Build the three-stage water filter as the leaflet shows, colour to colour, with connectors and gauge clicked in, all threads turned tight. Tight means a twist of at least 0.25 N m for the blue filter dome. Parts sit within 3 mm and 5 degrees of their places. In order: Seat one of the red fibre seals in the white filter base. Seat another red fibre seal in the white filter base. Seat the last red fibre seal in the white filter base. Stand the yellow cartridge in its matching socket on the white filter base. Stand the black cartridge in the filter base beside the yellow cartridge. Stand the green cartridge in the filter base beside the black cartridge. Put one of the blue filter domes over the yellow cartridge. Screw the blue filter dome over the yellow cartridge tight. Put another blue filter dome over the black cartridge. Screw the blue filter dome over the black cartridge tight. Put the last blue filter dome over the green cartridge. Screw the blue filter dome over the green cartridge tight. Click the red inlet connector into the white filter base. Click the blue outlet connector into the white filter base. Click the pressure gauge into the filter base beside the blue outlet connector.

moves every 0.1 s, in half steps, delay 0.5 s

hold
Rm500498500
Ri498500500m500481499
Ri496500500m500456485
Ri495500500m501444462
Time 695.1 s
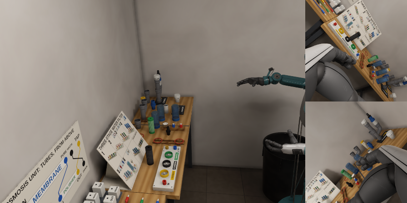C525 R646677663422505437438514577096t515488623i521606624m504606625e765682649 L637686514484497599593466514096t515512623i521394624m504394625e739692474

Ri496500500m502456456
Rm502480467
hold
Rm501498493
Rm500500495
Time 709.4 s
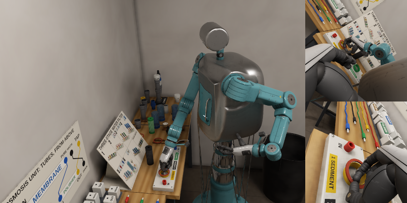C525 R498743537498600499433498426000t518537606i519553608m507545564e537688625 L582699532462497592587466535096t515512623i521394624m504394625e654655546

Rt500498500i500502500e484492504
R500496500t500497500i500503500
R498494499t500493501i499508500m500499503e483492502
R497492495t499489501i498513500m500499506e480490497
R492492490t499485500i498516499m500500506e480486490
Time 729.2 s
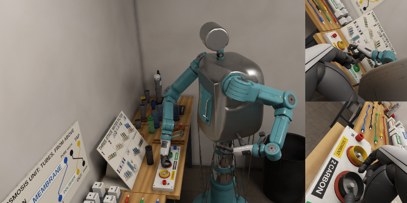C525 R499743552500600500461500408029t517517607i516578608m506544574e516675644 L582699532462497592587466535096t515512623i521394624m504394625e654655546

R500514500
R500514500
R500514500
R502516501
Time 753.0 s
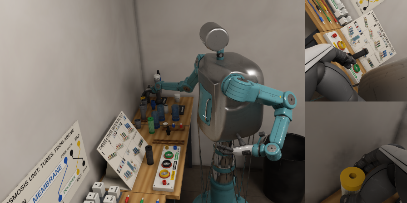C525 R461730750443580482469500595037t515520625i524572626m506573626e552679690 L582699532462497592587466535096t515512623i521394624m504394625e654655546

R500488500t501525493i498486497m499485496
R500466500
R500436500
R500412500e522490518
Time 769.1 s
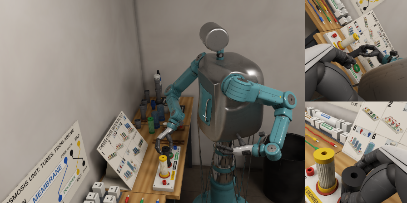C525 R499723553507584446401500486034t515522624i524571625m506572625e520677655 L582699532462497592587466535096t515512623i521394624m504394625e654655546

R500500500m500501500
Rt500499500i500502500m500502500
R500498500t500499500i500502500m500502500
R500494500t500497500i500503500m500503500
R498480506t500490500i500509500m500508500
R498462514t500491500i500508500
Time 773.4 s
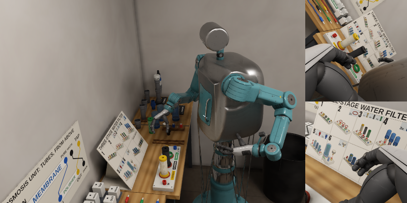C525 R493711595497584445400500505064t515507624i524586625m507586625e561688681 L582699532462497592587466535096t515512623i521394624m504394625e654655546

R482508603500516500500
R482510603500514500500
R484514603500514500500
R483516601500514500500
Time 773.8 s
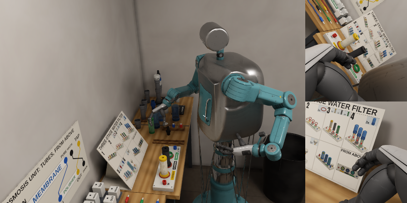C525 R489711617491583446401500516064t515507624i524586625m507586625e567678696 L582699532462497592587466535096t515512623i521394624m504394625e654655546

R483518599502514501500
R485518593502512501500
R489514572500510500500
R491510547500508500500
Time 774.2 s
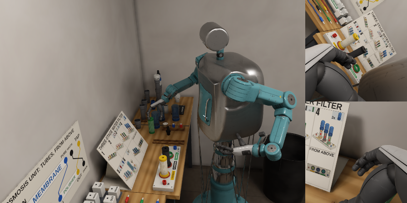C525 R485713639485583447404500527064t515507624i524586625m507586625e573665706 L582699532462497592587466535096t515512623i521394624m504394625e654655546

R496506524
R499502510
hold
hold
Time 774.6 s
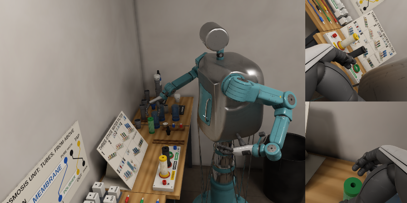C525 R481716660480583448407500536064t515507624i524586625m507586625e575658710 L582699532462497592587466535096t515512623i521394624m504394625e654655546

R495518488t500503500i500497500m500497500
R490536476t500505500i500495500m500495500e486532484
R487548472i500495500m500495500e484542477
R488548470500498500500i500498500m500499500e488548470
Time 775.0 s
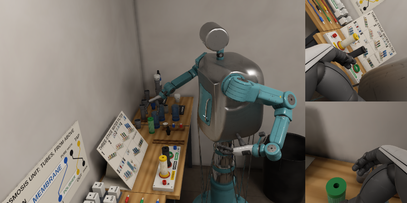C525 R480717664479583449407500538064t515507624i524586625m507586625e576657711 L582699532462497592587466535096t515512623i521394624m504394625e654655546

R490540475t501511499i499495500m500495499
R495528482t500502500i500499500m500498500
R498514493t501510499i500494500m500494499
R499504498t500496500i500501500m500501500
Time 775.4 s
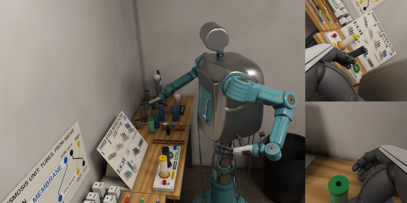C525 R479722661479583449407500538058t515510624i524583625m507583625e573662708 L582699532462497592587466535096t515512623i521394624m504394625e654655546

hold
Ri500503500
Rt500502500i500497500m500497500
Rt500510500i500490500m500491500
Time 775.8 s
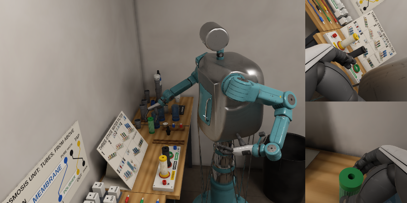C525 R477730656479583449407500537048t515517624i524579625m506579625e572669703 L582699532462497592587466535096t515512623i521394624m504394625e654655546

Rt500512500i500488500m500489500
Rt500501500i500499500m500499500
Rt500506499i500499499m500500499
Rt501516496i499495498m500496498
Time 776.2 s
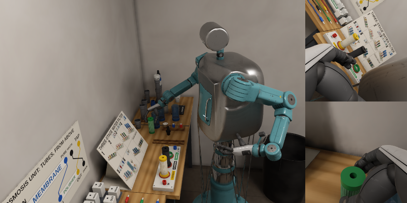C525 R477730656479583449407500537051t515514624i524580625m507580625e572669703 L582699532462497592587466535096t515512623i521394624m504394625e654655546

Rt502525494i499489498m499490497
Ri499489498m499489497
R500496500t502523494i499486498m499487497
R501478498t502523494i499485497
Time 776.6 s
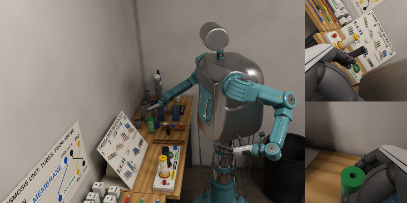C525 R477730656479583449407500537039t515519624i524573625m507574625e572669703 L582699532462497592587466535096t515512623i521394624m504394625e654655546

R502456494
R505452483500498500500t502524493
R508460471500496500500
R511470461500490500500
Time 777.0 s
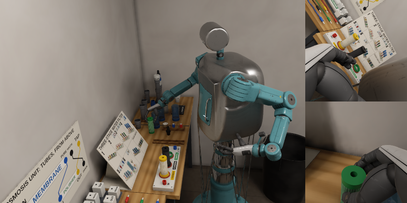C525 R477730656479583449407500537035t515523624i524573625m506573625e572669703 L582699532462497592587466535096t515512623i521394624m504394625e654655546

R514476450500486500500
R520476429500480500500
R527472410500476500500
R529470400502476499500e471520486
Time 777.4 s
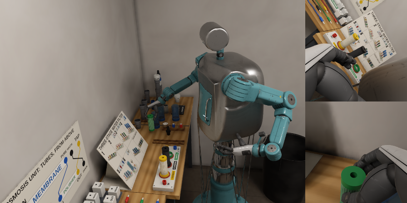C525 R478721653480583449407500536034t515522624i524572625m506572625e572666705 L582699533462497592587466535096t515512623i521394624m504394625e654655546

R531472396502474499500e465526478
R529476394500474500500e465534470
R530480392500474500500
R532488393500474500500
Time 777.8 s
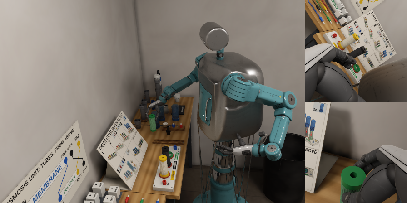C525 R482716639487584447403500523034t515522624i524572625m506572625e570668704 L582699533462497592587466535096t515512623i521394624m504394625e654655546

R532496393500474500500
R532504391502474501500
R532508393502474501500
R529510394500474500500
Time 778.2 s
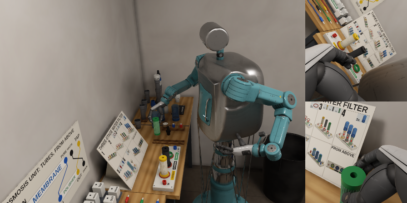C525 R488712619496584446400500507034t515522624i524572625m506572625e564673700 L582699533462497592587466535096t515512623i521394624m504394625e654655546

R527512402500476500500
R521510423500478500500
R517508447500484500500
R511512466500492500500
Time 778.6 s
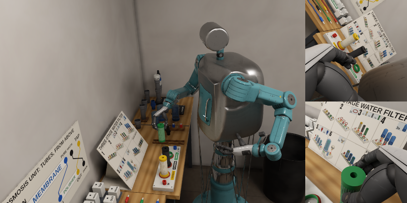C525 R497712593507585448401500486034t515523624i524572625m506572625e556686683 L582699533462497592587466535096t515512623i521394624m504394625e654655546

R508518477
R503514488
hold
hold
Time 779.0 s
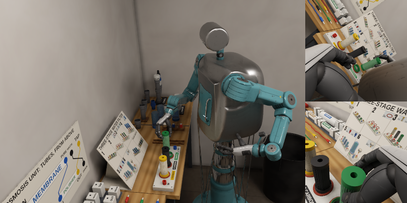C525 R502714576515585450404500471034t515523624i524572625m506572625e551690671 L582699532462497592587466535096t515512623i521394624m504394625e654655546

hold
R499502502
R501506502498498499500
R501510504e495494511
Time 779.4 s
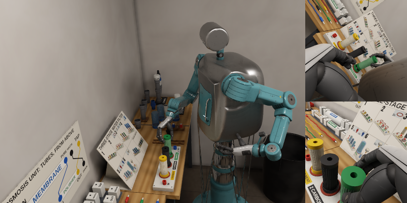C525 R503717573515585450405500470034t515523624i524572625m506572625e551692669 L582699533462497592587466535096t515512623i521394624m504394625e654655546

R499510502
R500510500
R500510500
R500510500
R500510500
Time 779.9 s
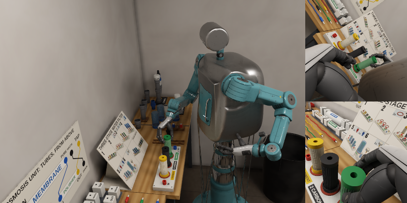C525 R503718574516585450405500469034t515523624i524572625m506572625e551691670 L582699532462497592587466535096t515512623i521394624m504394625e654655546

R500510500
R500510500
R500510500
R500510500
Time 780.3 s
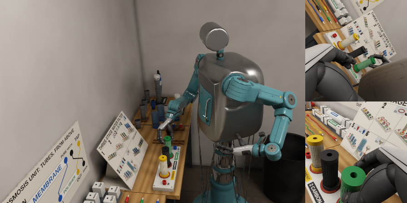C525 R503720574516585450405500469034t515522624i524572625m506572625e552691670 L582699532462497592587466535096t515512623i521394624m504394625e654655546

R500510500
hold
hold
R500500500
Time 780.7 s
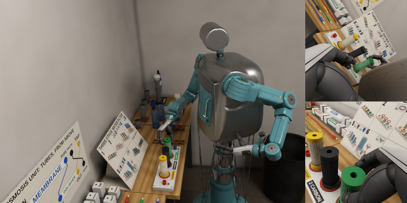C525 R503722574516585450405500469034t515522624i524572625m506572625e552691670 L582699532462497592587466535096t515512623i521394624m504394625e654655546

hold
hold
R500500500
hold
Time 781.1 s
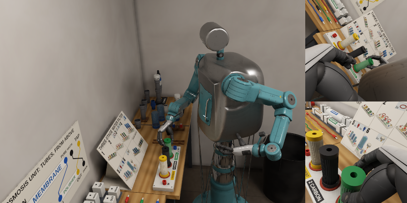C525 R503723574516585450405500469034t515522624i524572625m506572625e553692670 L582699533462497592587466535096t515512623i521394624m504394625e654655546

Rt503525493i497486496m501488496
Rt502515497i498492498m500493498
Rt500503500i500499500m500499500
R500498500t500499500i501501500m499501500
Rt500499500i501502500m500502500
R500498500t500499500i500502500m500502500
R500496500t500498500i500503500m500503500
R499490502t500493500i500507500m500507500
R498478508t500491500i500508500m500508500
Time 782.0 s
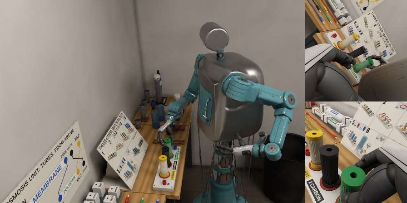C525 R503723574516585450405500469037t515521625i524572625m506572625e553692670 L582699533462497592587466535096t515512623i521394624m504394625e654655546

R496460514t500493500m500506500
R493442517
R494438513t500499500
R499454504
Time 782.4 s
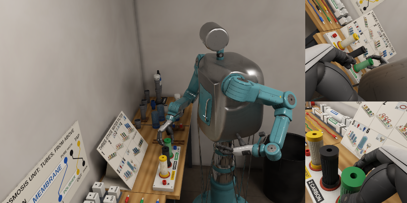C525 R503723574516585450405500469042t515519625i524575625m506575625e552691670 L582699532462497592587466535096t515512623i521394624m504394625e654655546

R501474496
R504488495
hold
R500500500
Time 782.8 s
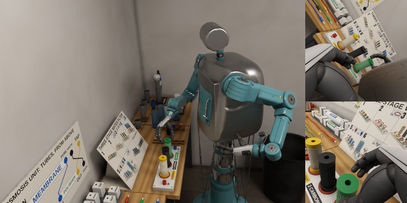C525 R502713577516585450405500469056t515511625i524582625m506582625e549689673 L582699533462497592587466535096t515512623i521394624m504394625e654655546

hold
B500502500
B499510500
B497522500
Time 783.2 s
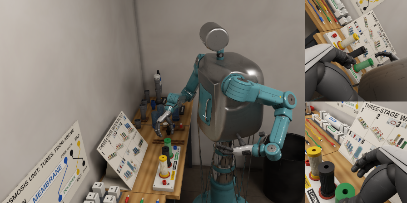C525 R502708576516585450405500469056t515511625i524582625m506582625e548689672 L582699532462497592587466535096t515512623i521394624m504394625e654655546

B496535500
B495546500
B494554501
B493559501
B493561500
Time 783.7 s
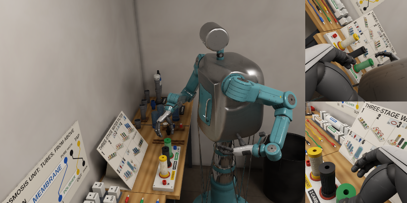C525 R503708574516585450405500469056t515511625i524582625m506582625e549689667 L582699530462497592587466535096t515512623i521394624m504394625e655655542

B493560500
B493556500
B494549501
B496540501
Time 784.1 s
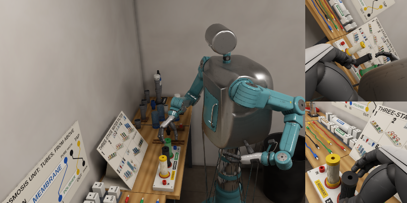C525 R508708553516585450405500469056t515511625i524582625m506582625e555689645 L588699509462497592587466535096t515512623i521394624m504394625e661655520

B497528500
B498515500
hold
hold
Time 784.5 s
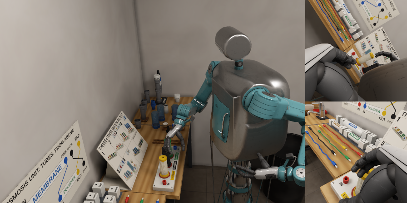C525 R515708527516585450405500469056t515511625i524582625m506582625e561689621 L595699484462497592587466535096t515512623i521394624m504394625e668655495

hold
hold
hold
hold
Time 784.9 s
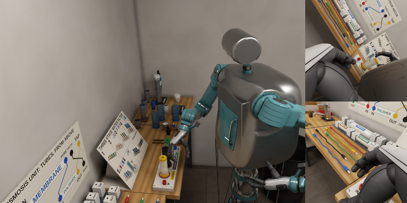C525 R518708517516585450405500469056t515511625i524582625m506582625e563689613 L598699473462497592587466535096t515512623i521394624m504394625e670655487

hold
hold
R495498526502502501500t500498500i500502500m500502500
R489496555504506501500t500492500i500508500m500508500
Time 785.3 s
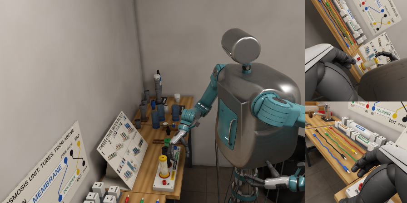C525 R518708517516585450405500469056t515511625i524582625m506582625e563689613 L597699474462497592587466535096t515512623i521394624m504394625e670655488

R485496583508510502500t500492500i500508500m500509500
R483496599510512501500
R481494609510512501500
R480494611510512503500
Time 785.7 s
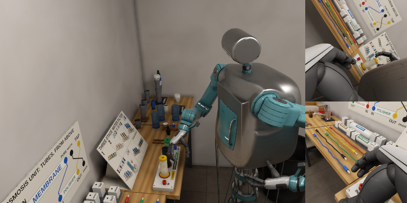C525 R518708518516585450405500469056t515511625i524582625m506582625e563689615 L597699474462497592587466535096t515512623i521394624m504394625e670655488

R481494609510512503500
R481494609508510502500
R484494612508510502500e524402579
R490496613508510500500
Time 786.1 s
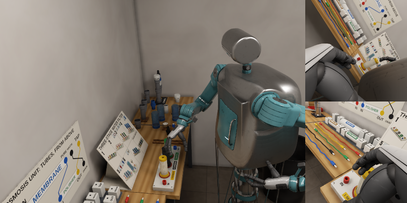C525 R514707536512588454403500476072t515503625i524590625m506591625e567681630 L597699474462497592587466535096t515512623i521394624m504394625e670655488

R497498611508512500500
R499498608510514501500e504352553
R503498586510512501500e468334535
R505498557508508500500e431330504
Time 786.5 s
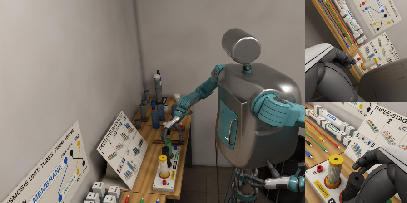C525 R510706560507591458401500484073t515503625i524590625m506591625e573664647 L597699474462497592587466535096t515512623i521394624m504394625e670655488

R506500545507506498500e439366487
R508500548505506497500
R510498563507508498500
R514500587509510498500
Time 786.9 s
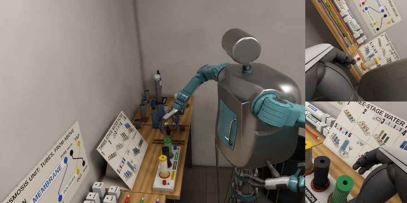C525 R509705583502593464400500493073t515503625i524590625m506591625e573633658 L598699474462497592587466535096t515512623i521394624m504394625e670655488

R515500606511512499500
R517500612511514499500
R517500612511514497500
R517500612511514497500
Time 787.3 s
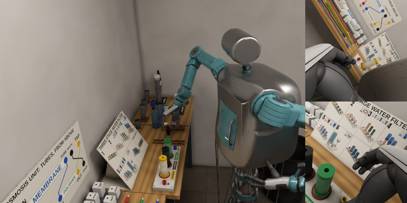C525 R510705594502595468400501497073t515503625i524590625m506591625e566612656 L597699474462497592587466535096t515512623i521394624m504394625e670655488

R517500611511512497500
R517502611509512498500
R517502611511514499500
R517500612511514499500
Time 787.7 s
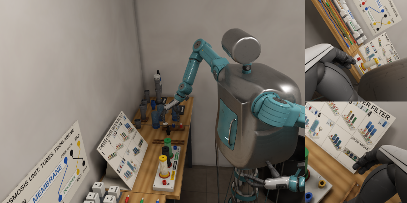C525 R513705616500597475400501506073t515503625i524590625m506591625e573601655 L597699474462497592587466535096t515512623i521394624m504394625e670655488

R515500612511512497500
R515500610511512497500
R515500610511512499500
R515500610511512499500
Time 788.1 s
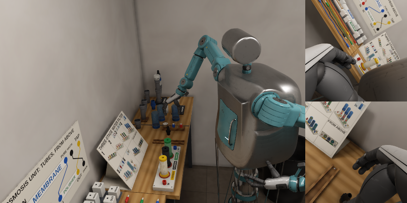C525 R516705640499598481401502515073t515503625i524590625m506591625e582599656 L597699474462497592587466535096t515512623i521394624m504394625e670655488

R516500608511512499500
R515500606511512499500
R513502595511512499500
R510508575509510498500
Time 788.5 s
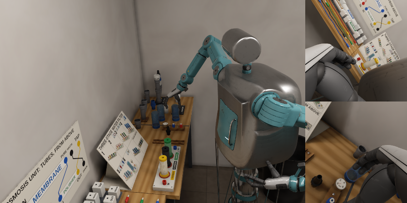C525 R519705661499599488403502524073t515503625i524590625m506591625e586600656 L597699474462497592587466535096t515512623i521394624m504394625e670655488

R506518554506508500500e500532506
R504532532
R502534515
R501520504
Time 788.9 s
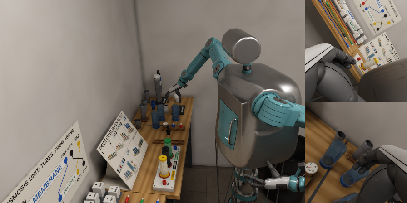C525 R522705687499600496406501533073t515503625i524590625m506591625e589606658 L597699474462497592587466535096t515512623i521394624m504394625e670655488

hold
hold
R501520498t500501500i500499500m500499500
R501542496501500498500t500503500i499498500m500498500
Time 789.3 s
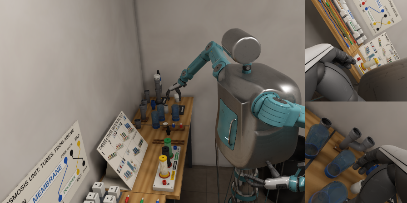C525 R524710697500600500407500537073t515503625i524590625m506591625e589614659 L597699474462497592587466535096t515512623i521394624m504394625e670655488

R501556496t500501500i500499500
R501560496
R501548498i500501500
R501532498
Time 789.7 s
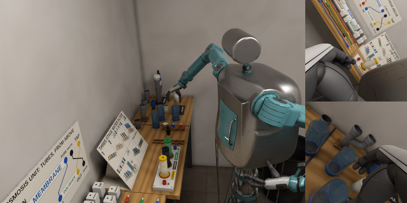C525 R524712697500600500407500537073t515503625i524590625m506591625e589615660 L597699474462497592587466535096t515512623i521394624m504394625e670655488

R501518498
hold
hold
hold
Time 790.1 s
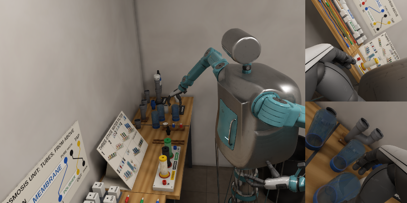C525 R524723696500600500407500537070t515504625i524589625m506590625e587624660 L597699474462497592587466535096t515512623i521394624m504394625e670655488

Rt500504500i500495500m500494500
Rt500510500i500489500m500489500
Rt500511500i500488500m500488500
Rt500510500i500489500m500490500
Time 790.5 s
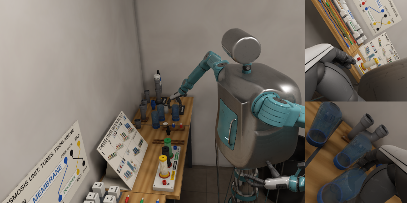C525 R524726696500600500407500537071t515504625i524590625m506590625e587626660 L597699474462497592587466535096t515512623i521394624m504394625e670655488

Rt500497500i500499500m501500500
Rt501508499i500497499m500497499
Rt501519497i499493499m500493498
Rt502528495i499488498m500488497
R500486500m500488497
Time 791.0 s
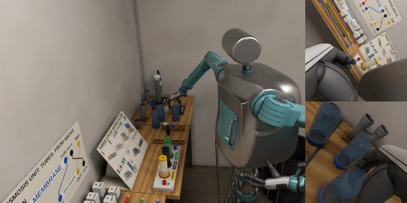C525 R524726696500600500407500537054t515511625i524580625m506580625e587626660 L597699474462497592587466535096t515512623i521394624m504394625e670655488

R499464498t502527495i499484498m500485497
R499450489500498500500
R494448476500494500500
R493454467500486500500i498486498
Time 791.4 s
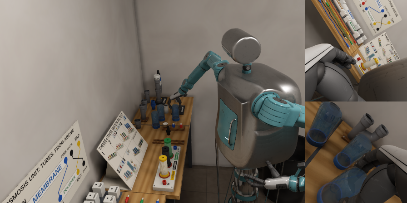C525 R524726696500600500407500537051t515513624i524580625m506579625e587626660 L597699474462497592587466535096t515512623i521394624m504394625e670655488

R492466462500476500500
R489466449500466500500
R487456428500458500500
R485446411500454500500e525466492
